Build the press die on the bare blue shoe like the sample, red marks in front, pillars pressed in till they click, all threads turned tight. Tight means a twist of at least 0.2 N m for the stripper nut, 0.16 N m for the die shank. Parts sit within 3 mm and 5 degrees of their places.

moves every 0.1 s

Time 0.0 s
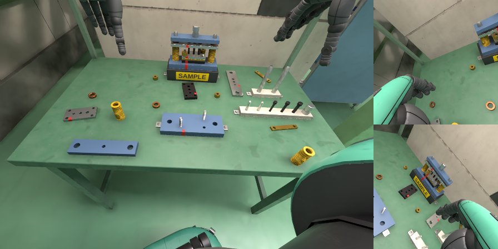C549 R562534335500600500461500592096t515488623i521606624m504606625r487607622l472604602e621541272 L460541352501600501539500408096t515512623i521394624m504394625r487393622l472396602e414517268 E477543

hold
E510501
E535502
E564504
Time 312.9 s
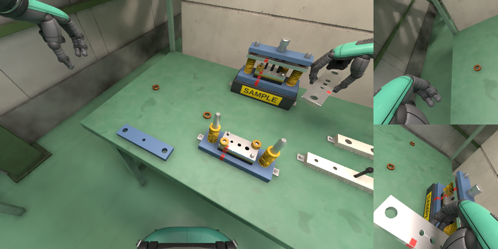C551 R597571343501600500434501575044t515517625i524575625m506575625r490542557l478541551e626529245 L428551347500600500500500400045t515484624i524423625m506423626r490460566l479460559e378532259 E500544

R440496485500513501500
R440497484500513501500r500502499
R439497483500513501500
R439496484500513501500e499494509
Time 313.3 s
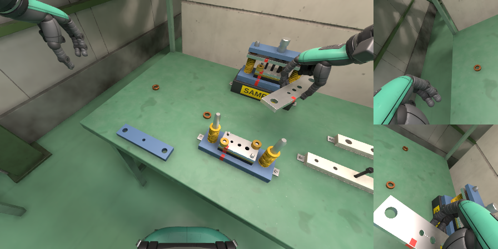C551 R571571337501600500449500586044t515517625i524575625m506575625r490543556l478542551e627529243 L428551347500600500500500400045t515484624i524423625m506423626r490460566l479460559e378532259 E500544

R440496485500513501500e496490517
R440497484500512501500e492487525
R440497484500513501500e487485531
R440496484500513501500e482480538
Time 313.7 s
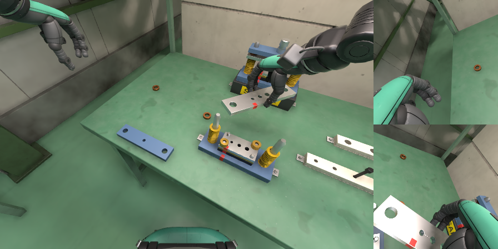C551 R549572331501600500464500593044t515517625i524575625m506575625r490543556l478542551e623525253 L428552347500600500500500400045t515484624i524423625m506423626r490460566l479460559e378532259 E500544

R440497484500513501500e475478544
R440496484500513501500e467477548
R440496484500513501500e458477550
R441497484500513501500e449479549
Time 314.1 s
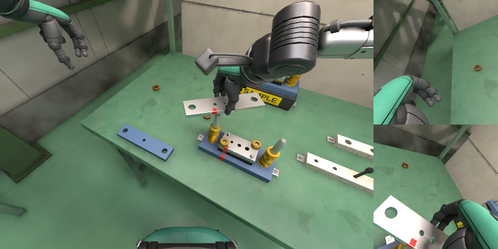C551 R520572323501600500484500599044t515517625i524575625m506575625r490543556l478542551e610515273 L428552347500600500500500400045t515484624i524423625m506423626r490460566l479460559e378532259 E500544

R444497485500512501500e446482543
R450497486500511501500e446486535
R462496489500508501500e457489523
R476496492500505501500
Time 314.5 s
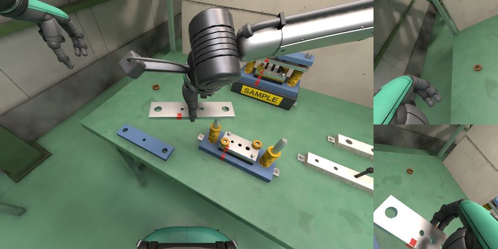C551 R502571318500600500498500600044t515517625i524575625m506575625r490543556l478542551e589508288 L428551346500600500500500400045t515484624i524423625m506423626r490460566l479460559e378532259 E500544

R489496496500503501500
hold
hold
hold
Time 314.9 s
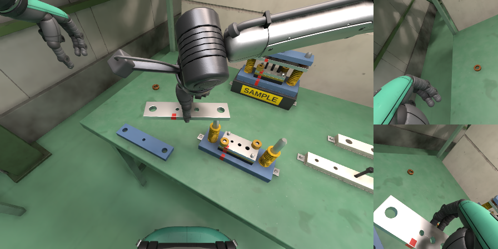C551 R500571317500600500500500600044t515517625i524575625m506575625r490543556l478542551e585508289 L428551346500600500500500400045t515484624i524423625m506423626r490460566l479460559e378532259 E500544

hold
B500501493
B501504479
B502506464
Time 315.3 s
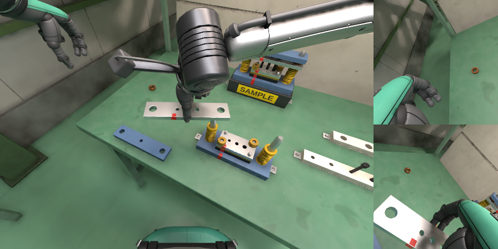C551 R500571317500600500500500600044t515517625i524575625m506575625r490543556l478542551e584508291 L428551346500600501500501400045t515484624i524423625m506423626r490460566l479460559e378532257 E500544

B503508451
Rt505543485i497478495 B504510441
B505511433
B505511428
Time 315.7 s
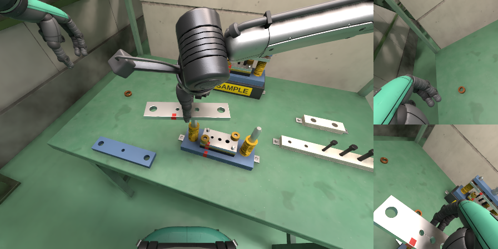C551 R500571317500600500500500600044t516517625i524575625m506575625r490543556l478542551e585508289 L428551346500600500500500400045t515484624i524423625m506423626r490460566l479460559e378532259 E500544

B505512426
B505512428
R500497499500500499500 B504511434
B504509443
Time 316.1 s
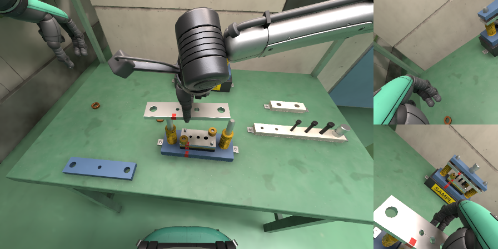C551 R500571317500600500500500600044t516517625i524575626m506575625r490543556l478542551e584508291 L428551346500600500500500400045t515484624i524423625m506423626r490460566l479460559e378532256 E500544

B503507453
R500496499 B502505466
B501503481
hold
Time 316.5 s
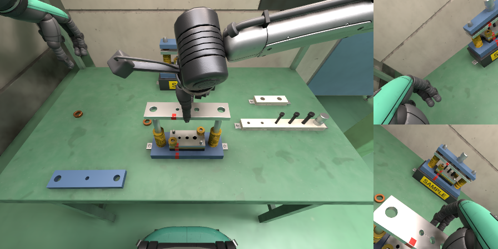C551 R500571317500600500500500600044t516517625i524575626m506575625r490543556l478542551e585508290 L428551346500600500500500400045t515484624i524423625m506423626r490460566l479460559e378532258 E500544

hold
hold
hold
hold
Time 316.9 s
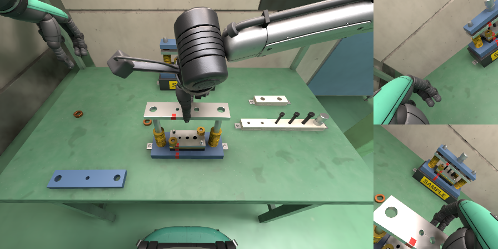C551 R500571317501600500500500600044t516517625i524575626m506575625r490543556l478542551e585508290 L428551346500600500500500400045t515484624i524423625m506423626r490460566l479460559e378532259 E500544

R501504499500499500500
R501510499499498501500
R501512499
R501510499
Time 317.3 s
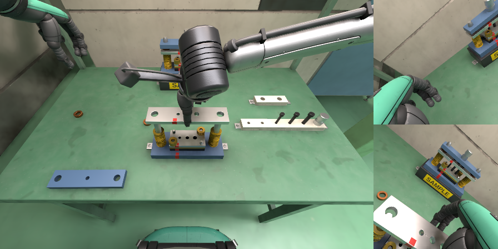C551 R500576317500600499498501600044t516517625i524575626m506575625r490543556l478542551e586510290 L428551346500600500500500400045t515484624i524423625m506423626r490460566l479460559e378532259 E500544

R501511498500499500500
R500511499
R500516499t503543484
R500521499e495508504
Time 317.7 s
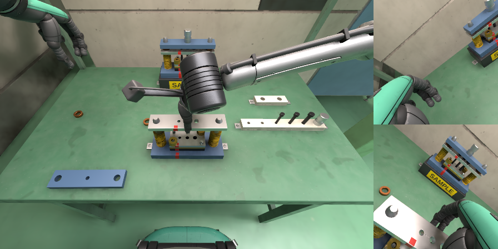C551 R500584317500600499497501600044t516517625i524575626m506575625r490543556l478542551e585513292 L428551346500600500500500400045t515484624i524423625m506423626r490460566l479460559e378532259 E500544

R500519499e497505503
R500513500
R500508500
R500506499
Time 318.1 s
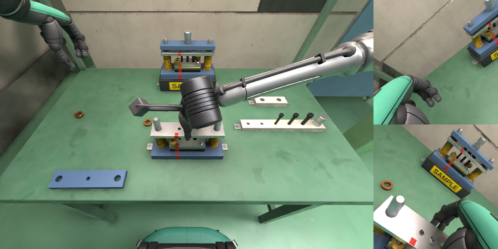C551 R500591317500600499497501600044t516517624i524575626m506575625r490543556l478542551e584517293 L428552347500600500500500400045t515484624i524423625m506423626r490460566l479460559e378532259 E500544

R500501500
hold
hold
hold
R501502499t501523495i499488498m500489497 L494507501
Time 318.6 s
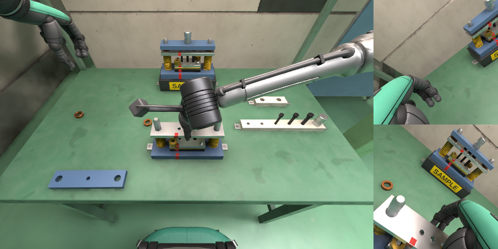C551 R500591317499600499497501600044t516517624i524576626m506575625r490543556l478542551e584517293 L428552347500600501500501400045t515484624i524423625m506423626r490460566l479460559e378532259 E500544

Rt500499500i500499500m500499500 L488516503
R500500499i500501500m500501500 L479527505
Rt500499500i500502500m500502500 L472536506
R500500500t500499500i500502500m500502500 L467542507
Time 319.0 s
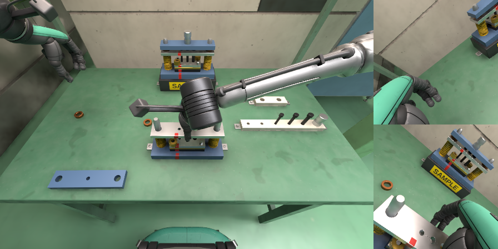C551 R500591317499600499497501600048t516514625i524577626m506577625r490543556l478542551e584517293 L420563349500600500500500400045t515484624i524423625m506423626r490460566l479460559e376535254 E500544

R500497500t500499500i500503500m500503500 L465545508
R500485500t500493500i500507500m500508500r500498504l500499503 L465546508
R503473501t499493500i500508500m500509500r500499503 L465546508
R516466506t499495500i500505500m500505500r500498507l501498506 L465546508500500500500
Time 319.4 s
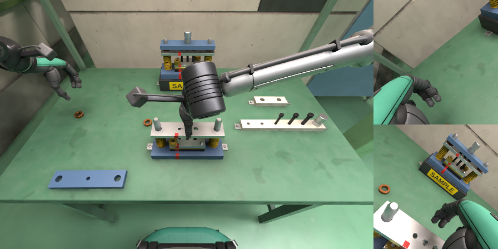C551 R501585318500600499498501600061t516509625i524584626m506585625r490542558l478541553e585515292 L405582353500600500500500400045t515484624i524423625m506423626r490460566l479460559e374537249 E500544

R532465512500501500500t500499500r500499504e533486477 L467546508
R546469517t500501500r499500504l500500503e543491469 L475544506
R554474521r500500502l500500502e547501464 L483540504
R557477522r500500502l500500502e543505462 L491528502
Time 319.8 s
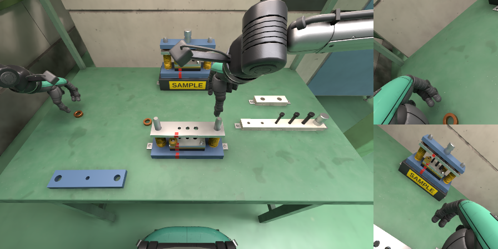C551 R521570326499600499498501600063t515508625i524586626m506586625r490541564l478540558e602511279 L392602355500600499500499400045t515484624i524423625m506423626r490460566l479460559e375540249 E500544

R558480521500501499500 L498520500
R557478522r500499501 L500509500
R557479522r500499501
R557479522500501500500r500499501
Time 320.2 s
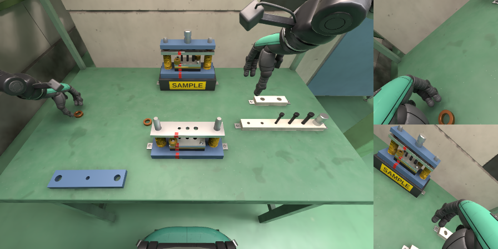C551 R545562335499600500499500600063t515508625i524586626m506586625r490540565l478539559e617516264 L392606355500600500500500400045t515484624i524423625m506423626r490460566l479460559e375542250 E500544

R557480522
R554480521500501499500e510503480
R549482518 L500499500500501500500
R537486514
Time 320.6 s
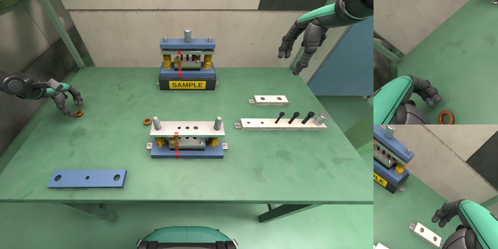C551 R565554343500600499500501600063t515508625i524586626m506586625r490540566l478539559e622518255 L392606355500600500499500400045t515484624i524423625m506423626r490460566l479460559e375542250 E500544

R524491510
R512496505
hold
hold
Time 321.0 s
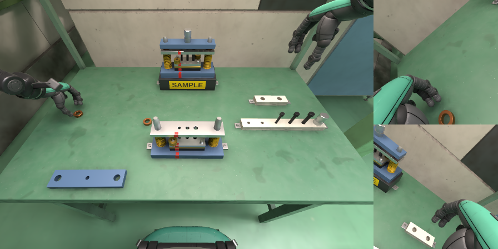C551 R572552346500600499500501600063t515508625i524586626m506586625r490540566l478539559e622519254 L392606355500600500499500400045t515484624i524423625m506423626r490460566l479460559e375542250 E500544

hold
hold
L499501499
L499504498500499500500
L499514498
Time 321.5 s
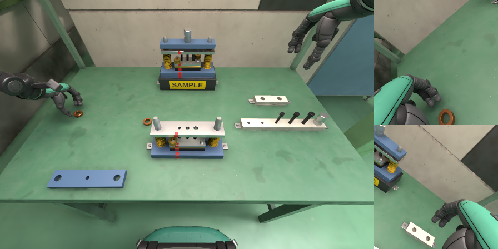C551 R572552346500600500500500600063t515508625i524586626m506586625r490540566l478539559e622519254 L392607355500600500500500400045t515484624i524423625m506423626r490460566l479460559e375542249 E500544

L500521499
L500516499
hold
hold
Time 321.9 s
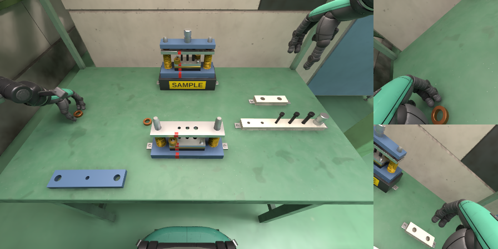C551 R572552346500600500500500600063t515508625i524586626m506586625r490540566l478539559e622519254 L392612355500600500500500400045t515484624i524423625m506424625r490460566l479460559e375543250 E500544

Lt500497500i500503500m500503500
Lt500495500i500505500m500505500
Li500505500
Lt500496500i500505500m500505500
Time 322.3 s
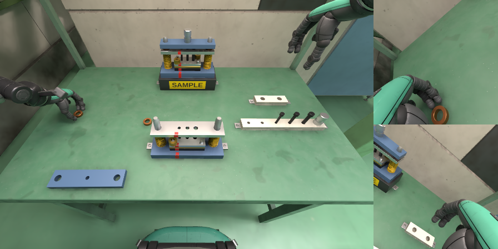C551 R572552346500600500500500600063t515508625i524586626m506586625r490540566l478539559e622519254 L392612355500600500500500400037t515479624i524427625m506428625r490460566l479460559e375543250 E500544

Lt500496500i500505500m500505500
Li499506500m500505500
Lt500496500i499506500m500505500
Lt500496500i500506500m500505500
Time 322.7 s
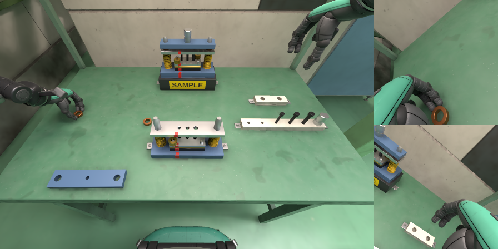C551 R572552346500600500500500600063t515508625i524586626m506586625r490540566l478539559e622519254 L392612355500600500500500400029t515476624i524432626m506433625r490460566l479460559e375543250 E500544

Lt500501500i500506500m501500500
Lt500499500i500502500m500501500
Lt501491498i499504498m500504498r500500499
Lt502482496i499507498m500508497r500500497l500500497
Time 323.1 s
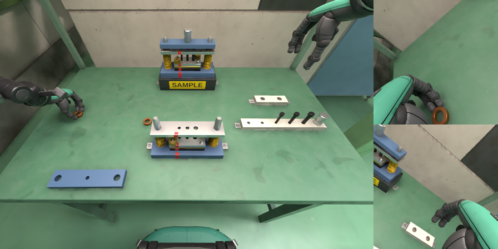C551 R572552346500600500500500600063t515508625i524586626m506586625r490540566l478539559e622519254 L392612355500600500500500400026t515475624i524434625m506434625r490460565l479460559e375543250 E500544

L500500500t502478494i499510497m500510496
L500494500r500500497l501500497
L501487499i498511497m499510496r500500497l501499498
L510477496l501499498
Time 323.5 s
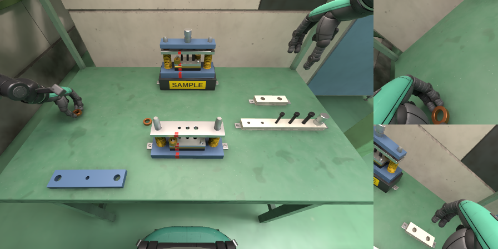C551 R572552346500600500500500600063t515508625i524586626m506586625r490540566l478539559e622519254 L393609354500600500500500400024t516474624i524434625m506435625r490460561l479460555e375543249 E500544

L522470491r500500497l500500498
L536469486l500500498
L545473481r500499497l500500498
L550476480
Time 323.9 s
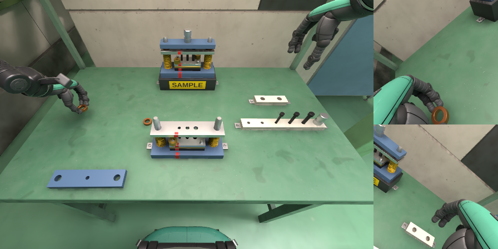C551 R572552346500600500500500600063t515508625i524586626m506586625r490540566l478539559e622519254 L409597348500600500500500400024t516474624i524435625m505435625r490460558l479460553e374539246 E500544

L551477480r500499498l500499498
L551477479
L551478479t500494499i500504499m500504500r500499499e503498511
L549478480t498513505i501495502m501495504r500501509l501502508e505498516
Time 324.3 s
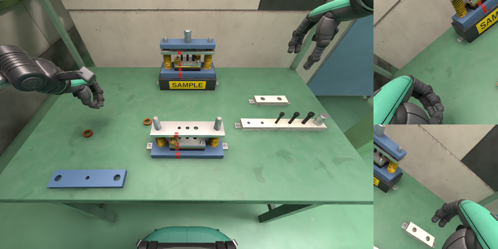C551 R572552346500600500500500600063t515508625i524586626m506586625r490540566l478539559e622519254 L431587339500600501500501400000t517456620i523444623m505445622r490459557l478459551e374539248 E500544

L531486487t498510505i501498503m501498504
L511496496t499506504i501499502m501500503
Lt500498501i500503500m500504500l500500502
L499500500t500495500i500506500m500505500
